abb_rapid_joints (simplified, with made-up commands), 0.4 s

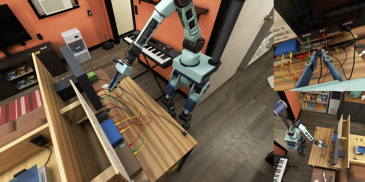R joints 1 23 -20 119 -62 -20 55, 634 -138 271, 75 -3 -66, -4 -100 1, 19. Torso joints 429. Base. Camera 800 487 889, -32 -58 -74, -80 59 -11
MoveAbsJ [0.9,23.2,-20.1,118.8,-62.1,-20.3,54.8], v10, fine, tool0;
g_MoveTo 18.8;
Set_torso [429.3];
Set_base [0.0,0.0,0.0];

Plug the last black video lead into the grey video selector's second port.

MoveAbsJ [0.9,35.0,-19.4,109.1,-58.5,-23.0,54.0], v200, fine, tool0;
g_MoveTo 0.0;
